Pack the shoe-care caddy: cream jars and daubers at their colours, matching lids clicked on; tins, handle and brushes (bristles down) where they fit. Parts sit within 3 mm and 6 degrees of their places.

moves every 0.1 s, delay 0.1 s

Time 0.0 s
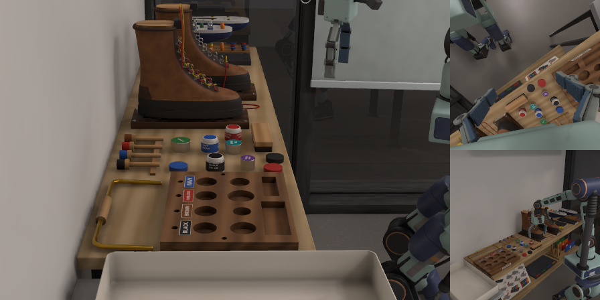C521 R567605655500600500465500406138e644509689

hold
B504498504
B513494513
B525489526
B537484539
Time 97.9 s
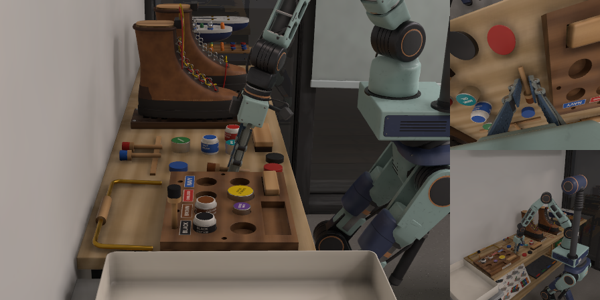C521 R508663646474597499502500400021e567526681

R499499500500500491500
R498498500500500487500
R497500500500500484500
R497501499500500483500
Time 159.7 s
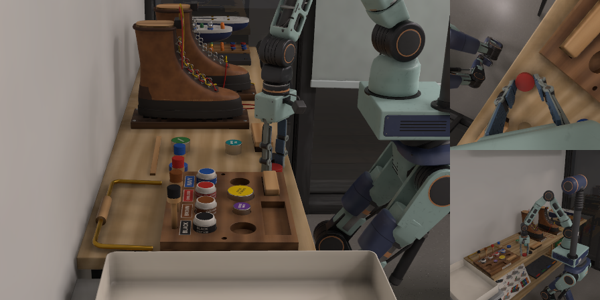C521 R532663651500600500441500420046e567523690

hold
hold
hold
R500494500
R500486500
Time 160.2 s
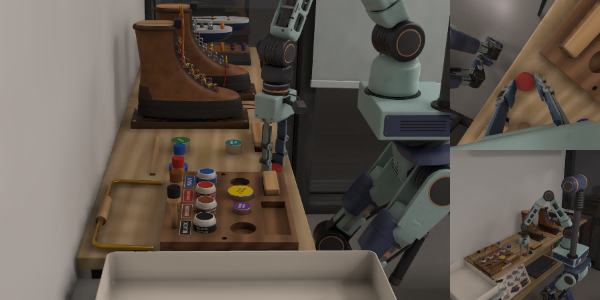C521 R532663651500600500440500420045e567523690

R499474498
R496465494
R488463485
R480467475
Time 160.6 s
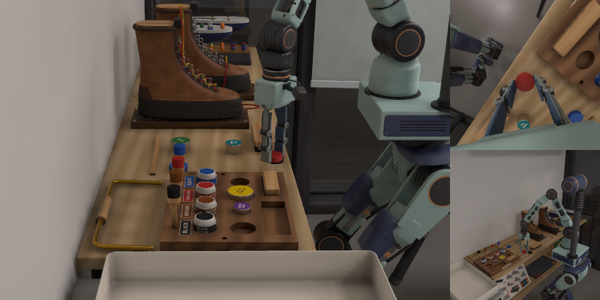C521 R531652650500600500440500420045e573519693

R474475466
R471483462
R469491460
R468495459
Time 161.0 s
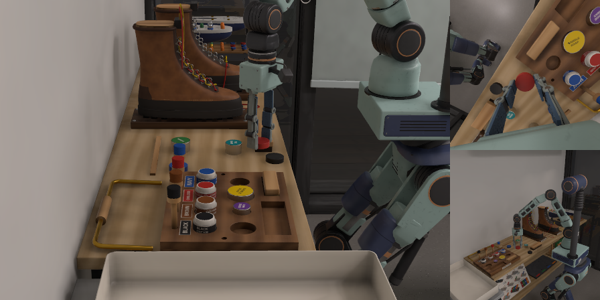C521 R520641636501600501440501420045e570521689

R469499460
R469501459e475530477
R468503459
R468504460
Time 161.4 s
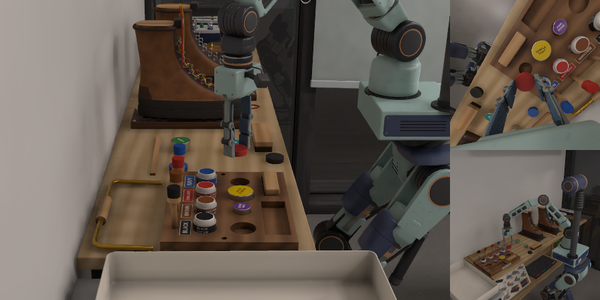C521 R507640618501600501441501420045e558533678

R471507463
R474509467
R482512477
R490512487
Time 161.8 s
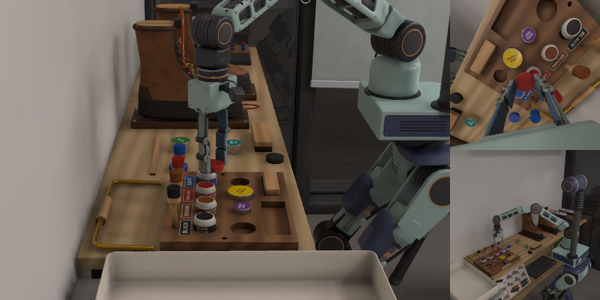C521 R494643602501600501440502420045e550552665

R495510494
R498507499
hold
hold
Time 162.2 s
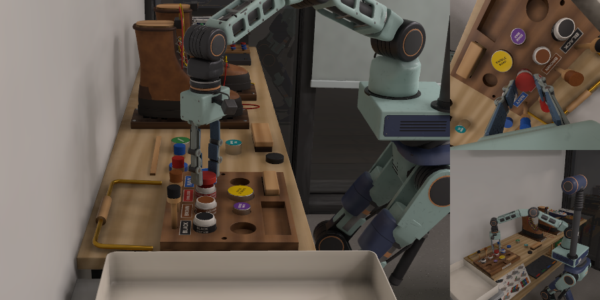C521 R491647598500600501441501420045e548557662

hold
hold
R500503500
R501506500
R501508500
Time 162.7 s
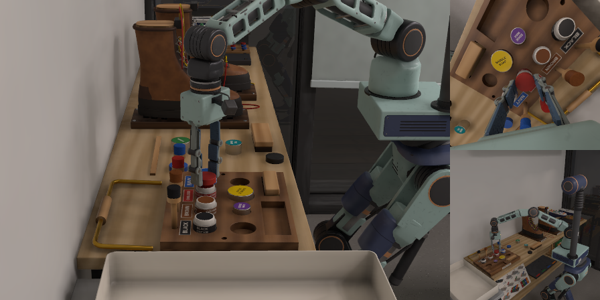C521 R491648598500600501440500420045e548557662

R500508500
R500508500
R500508500
R500508500
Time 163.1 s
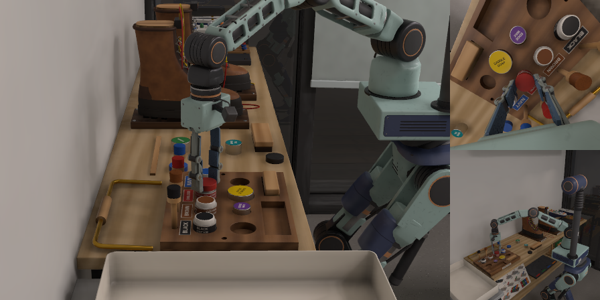C521 R491651599500600501441501420045e548558661

R500510500
R500512500
R500514500
hold
